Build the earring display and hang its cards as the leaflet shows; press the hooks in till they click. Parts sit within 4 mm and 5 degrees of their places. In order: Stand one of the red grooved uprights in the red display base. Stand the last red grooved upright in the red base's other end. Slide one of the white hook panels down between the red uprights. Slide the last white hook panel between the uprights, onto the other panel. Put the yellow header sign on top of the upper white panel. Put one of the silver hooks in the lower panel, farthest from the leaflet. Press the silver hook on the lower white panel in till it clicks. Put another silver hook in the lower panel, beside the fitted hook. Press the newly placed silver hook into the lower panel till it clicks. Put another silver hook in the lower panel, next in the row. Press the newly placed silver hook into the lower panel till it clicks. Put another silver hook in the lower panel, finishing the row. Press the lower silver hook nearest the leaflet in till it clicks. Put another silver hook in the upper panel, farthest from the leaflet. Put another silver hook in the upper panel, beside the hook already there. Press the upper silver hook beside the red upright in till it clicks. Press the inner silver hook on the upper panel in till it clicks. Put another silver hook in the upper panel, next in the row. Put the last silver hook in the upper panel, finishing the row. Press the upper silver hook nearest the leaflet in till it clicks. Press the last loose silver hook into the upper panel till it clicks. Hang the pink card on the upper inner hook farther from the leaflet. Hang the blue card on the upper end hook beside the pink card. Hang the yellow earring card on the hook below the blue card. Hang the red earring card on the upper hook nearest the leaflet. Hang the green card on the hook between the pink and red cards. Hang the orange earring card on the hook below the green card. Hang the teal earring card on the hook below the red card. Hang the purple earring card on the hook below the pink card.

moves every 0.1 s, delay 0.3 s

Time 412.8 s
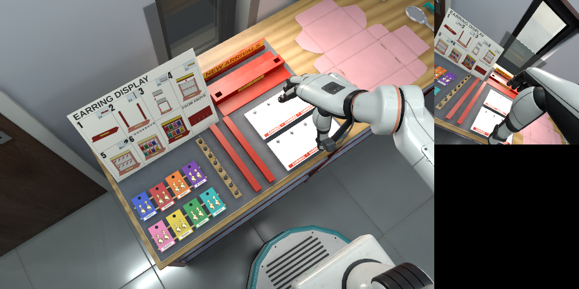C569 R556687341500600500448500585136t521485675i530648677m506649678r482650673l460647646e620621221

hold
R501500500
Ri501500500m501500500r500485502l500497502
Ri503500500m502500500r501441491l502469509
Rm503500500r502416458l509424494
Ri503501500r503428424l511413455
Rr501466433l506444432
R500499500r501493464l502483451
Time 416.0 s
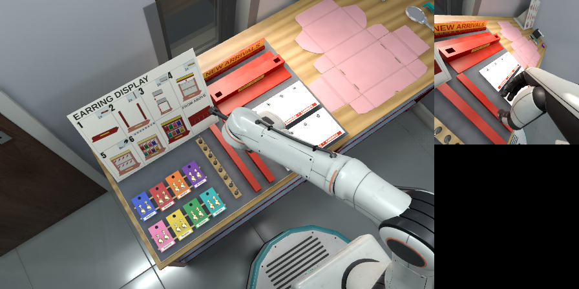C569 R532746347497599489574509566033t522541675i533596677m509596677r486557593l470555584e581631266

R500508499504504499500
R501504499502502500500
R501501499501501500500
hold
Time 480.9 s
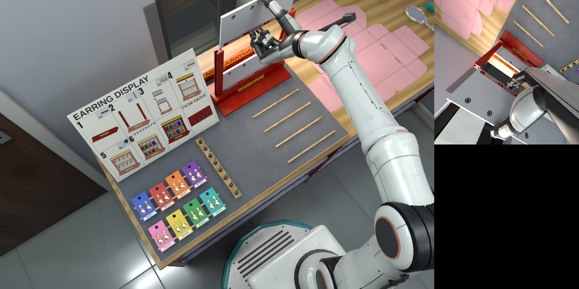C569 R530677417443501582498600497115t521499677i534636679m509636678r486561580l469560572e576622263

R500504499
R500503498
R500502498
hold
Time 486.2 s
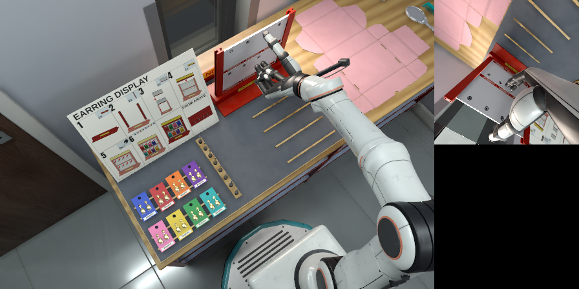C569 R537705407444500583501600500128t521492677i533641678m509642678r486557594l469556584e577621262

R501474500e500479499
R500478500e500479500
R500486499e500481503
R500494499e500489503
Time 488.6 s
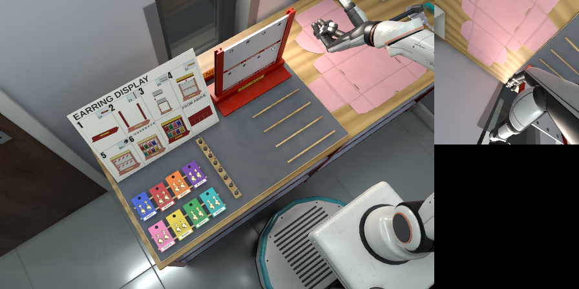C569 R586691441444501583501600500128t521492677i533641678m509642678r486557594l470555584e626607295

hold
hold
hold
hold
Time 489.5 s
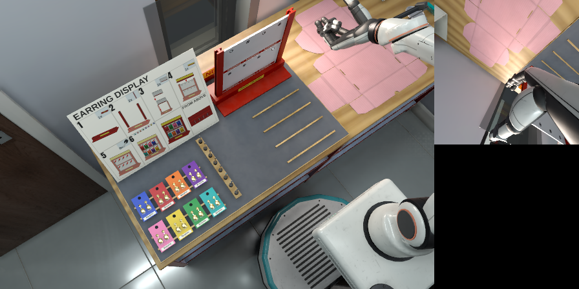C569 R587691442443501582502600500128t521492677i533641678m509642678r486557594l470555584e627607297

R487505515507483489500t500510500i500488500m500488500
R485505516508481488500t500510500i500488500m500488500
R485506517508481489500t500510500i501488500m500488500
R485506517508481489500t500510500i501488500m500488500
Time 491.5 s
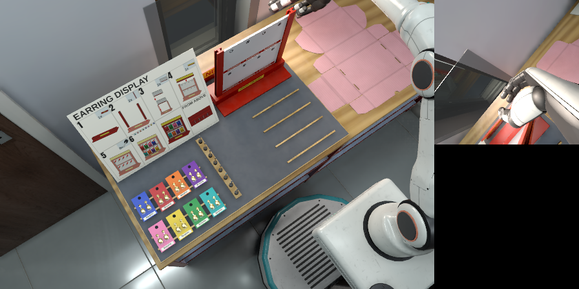C569 R546713461418553478517559579025t522544676i534591677m509591677r486557593l470556584e614641347

R477513493509482489500
R477514491509481489500
R477515490508481488500
R477515489508481488500
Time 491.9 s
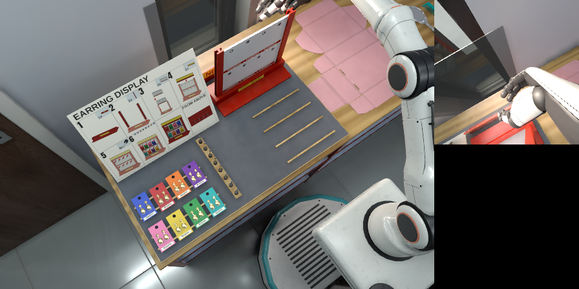C569 R537720458438570465502546589032t521540677i534593678m509594678r486557594l470555585e607650351

R477516488508481488500
R479516487508481488500
R479516485508481488500
R479516484507481488500
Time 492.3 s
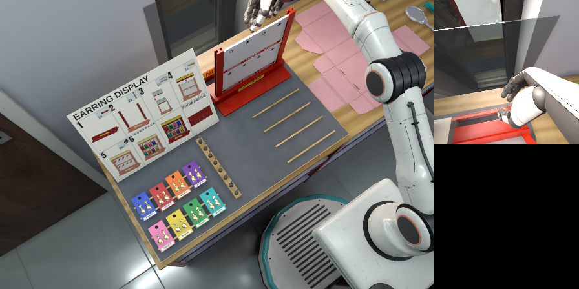C569 R528728454464584460482536592032t521540677i534593678m509594678r486557594l470555585e598659353

R480516484507482488500
R482515484506484489500
R485512485505486491500
R489511487505488492500
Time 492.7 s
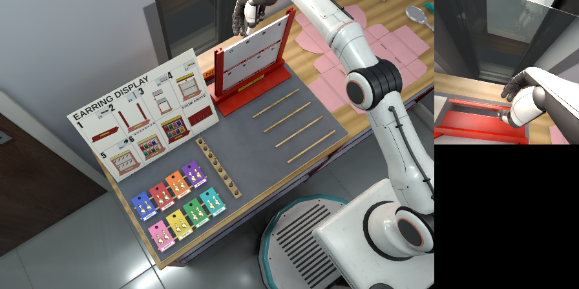C569 R521736448492593463463531587032t521540677i534593678m509594678r486557594l470555585e589666352

R492509490504491494500
R494506492503494495500
R497505495502496497500
R498502496501497499500
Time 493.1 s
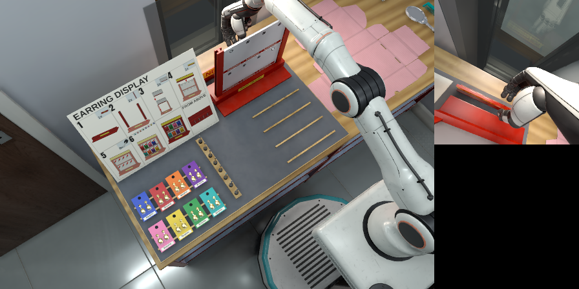C569 R515742443512595471450530581032t521540677i534593678m509594678r486557594l470555585e583667349

hold
R501499499500500500500
hold
hold
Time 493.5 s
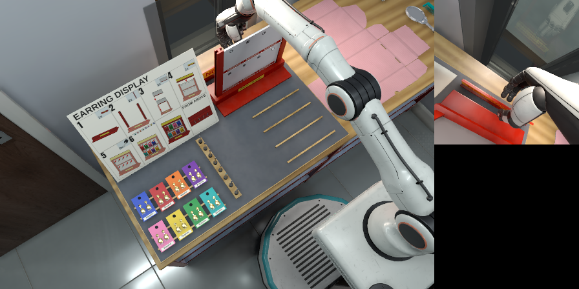C569 R514744441517595475446531579032t521540677i534593678m509594678r486557594l470555585e582667348

hold
hold
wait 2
R502499499
hold
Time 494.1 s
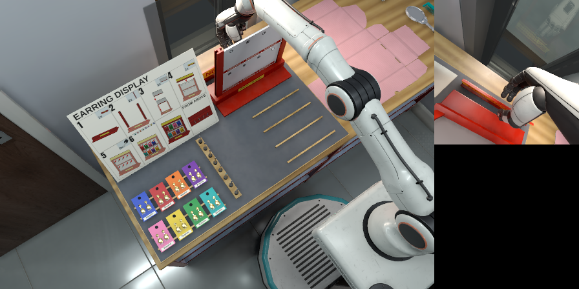C569 R514744441517595475446531579032t521540677i534593678m509594678r486557594l470555585e582668348

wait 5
R502504499t500505500i500496500m500495500
R502509499
R502517499501499500500t500505500i500495500
R502521499t500504500i500495500m500495500
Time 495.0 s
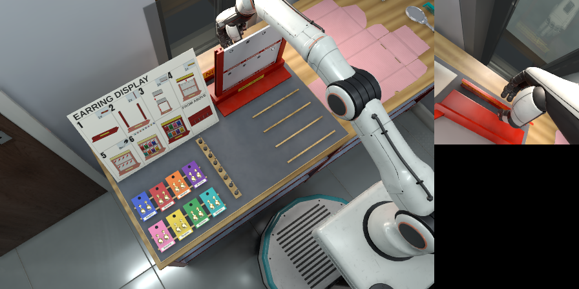C569 R514744441517595475446531579032t521540677i534593678m509594678r486557594l470555585e582667348

R502519499501500501500t500504500i500495500
R501514500t500504500i500495500m500495500
R501507500t500504500i500495500m500495500
Rt500504500i500495500m500495500
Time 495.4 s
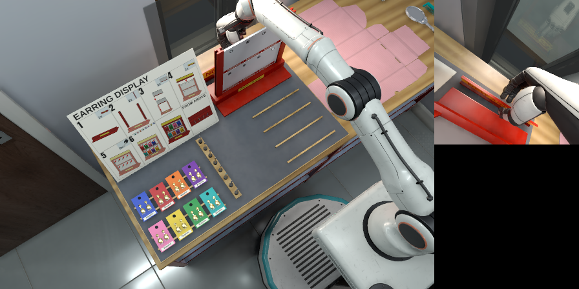C569 R515752441518595475446530578019t522546677i534587678m509587678r486557594l470555585e582668348

Rt500504500i500495500m500495500
R501499499t499504500i500494500m500495500
Rt500501500i500499500m500499500
Rt501510497i499496498m500497498r500500498l500500498
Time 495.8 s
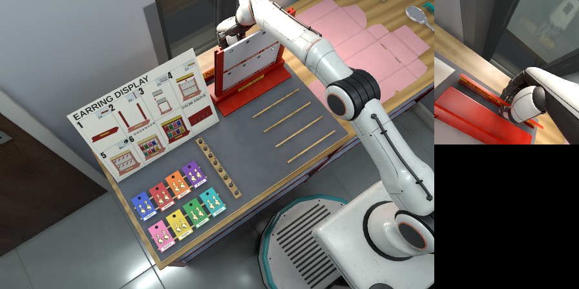C569 R515755442517596476446530579009t522551677i534581678m509581678r486557594l470555585e582668348

Rt502520493i498493497m499493496r500500496l500500496
Rt502525490i497489495m499490494r500500496l501500496
Rm499490495r500500496l501501496
Ri497487496m499488495r500500496l501501496
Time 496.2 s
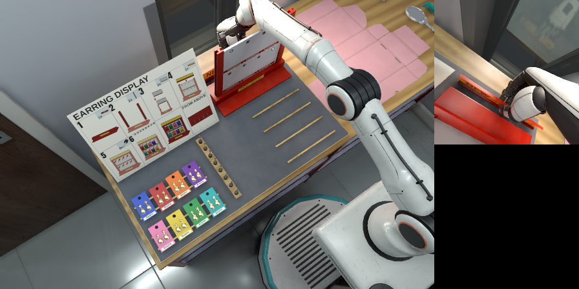C569 R515755442517596476446529579005t522552677i534579678m509579678r486557593l470555584e582668348

Rt503521492i498487495r500501496
R502498499r500501496l501501497
R502496499m500488494r500501496l500501497
R501489499
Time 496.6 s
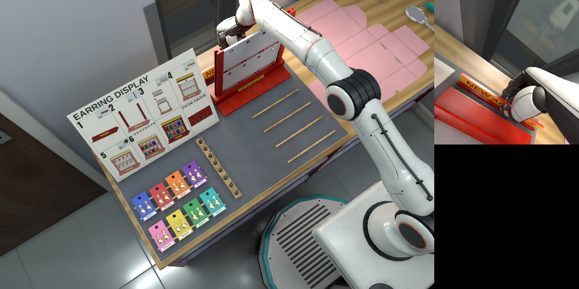C569 R514755442517596476446529579002t521555675i533579678m508579678r486557588l470556578e582668348

R501480499r500501496l500501497
R501470499501500501500
R501463499502500501500
R501455500503500502500r499502498l500501498
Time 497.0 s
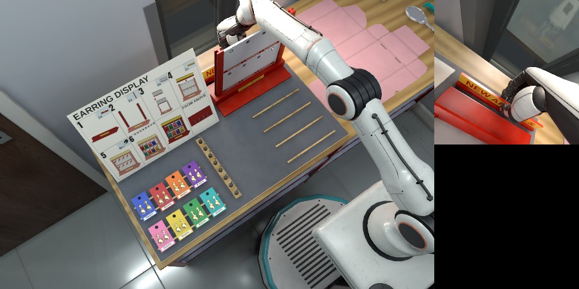C569 R515753441517596476446529579002t522555675i534579678m509579678r486558583l470557575e583666348

R502450499504500503500
R503447498505500503500
R504447497505500504500r500502499
R505447495505500504500
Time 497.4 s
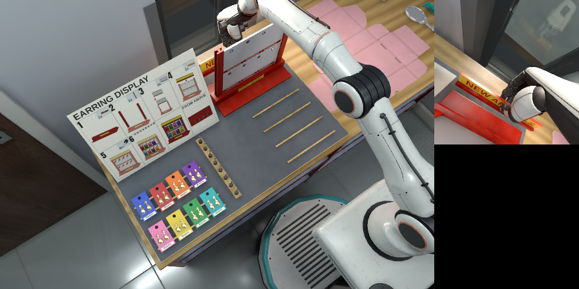C569 R515736442514597479445525580002t522555675i534579678m509579678r486559580l469559573e585655344

R507447494505500503500
R508447490506500503500
R509449487506500504500
R511450483505500504500
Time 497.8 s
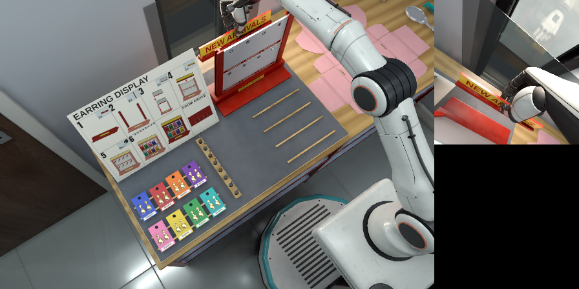C569 R516713441509599487444515581002t522555675i534579678m509579678r486561579l469559572e590640337

R514453480505500503500
R516458476505500503500
R518464472504500504500
R517475473503500503500
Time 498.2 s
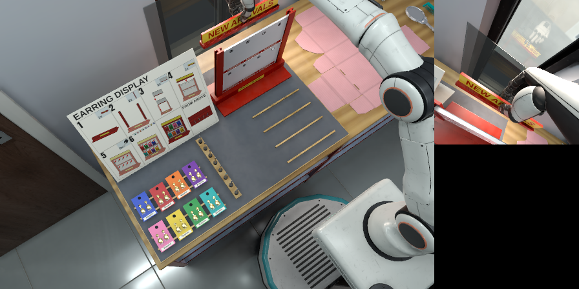C569 R520692436503600497443504582002t522555675i534579678m509579678r486561579l469559572e598625324

R515484476503500502500
R510494482502500501500
R507499488
R504502494500500500500
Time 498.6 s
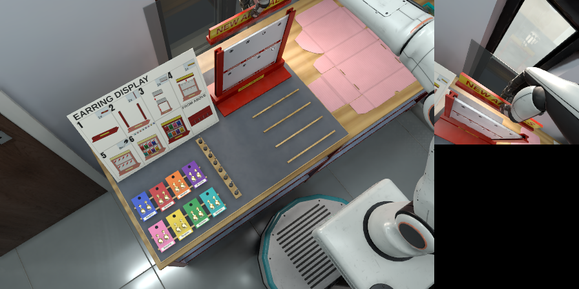C569 R527678425497600504444495583002t522555675i534579678m509579678r486561579l469559572e608613309

R503501496
hold
hold
hold
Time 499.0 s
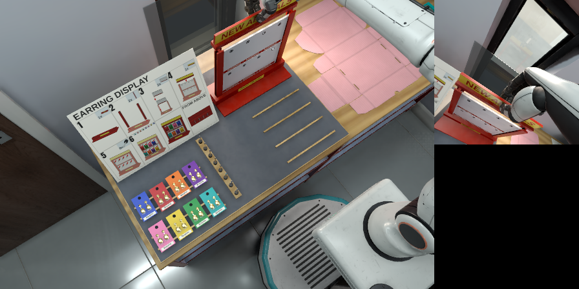C569 R529679421496600506444493582002t522555675i534579678m509579678r486561579l469559572e610611306

hold
hold
hold
Rt503521493m499487493
hold
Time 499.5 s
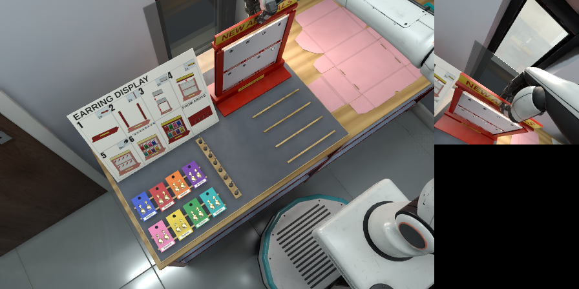C569 R529678420496600506444493582002t522555675i534579678m509579678r486561579l469559572e610611306

hold
R501499499
R501500499498500498500
R501501499497500497500
R500502500496501496500
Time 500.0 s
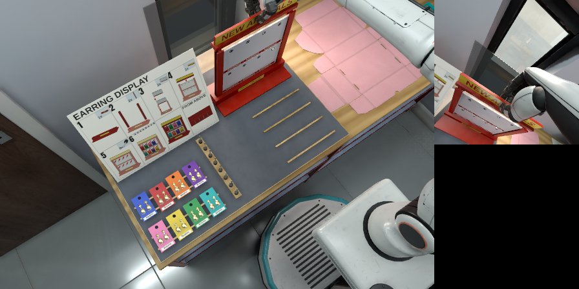C569 R529679420496600506444493582002t522555676i534579678m510579678r486561579l469559572e610611306

R500503500496501496500
R501502500497500497500
R501503499
R501503499
